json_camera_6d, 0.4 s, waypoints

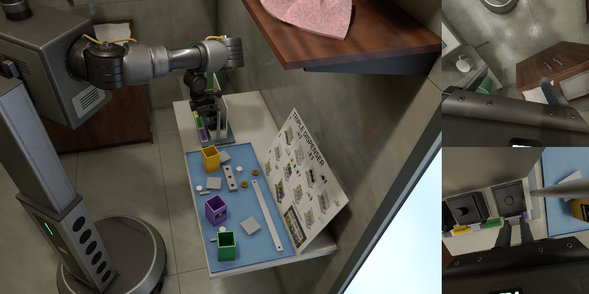R -69 -113 1508, 15 69 71, 23 67 -70, 19. L -599 -600 1515, -1 70 72, -88 -34 32, 110. Camera 1941, 1 -69 -72
{"right": {"position": [-0.069, -0.113, 1.508], "rotation": [0.962, -0.265, 0.059, 0.229, 0.674, -0.703], "gripper": 0.019}, "left": {"position": [-0.599, -0.600, 1.515], "rotation": [-0.469, 0.631, -0.618, -0.883, -0.344, 0.319], "gripper": 0.110}}

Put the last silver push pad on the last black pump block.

{"right": {"position": [-0.070, -0.111, 1.508], "rotation": [0.964, -0.261, 0.056, 0.229, 0.699, -0.678], "gripper": 0.009}, "left": {"position": [-0.599, -0.600, 1.514], "rotation": [-0.468, 0.632, -0.618, -0.884, -0.344, 0.318], "gripper": 0.110}}
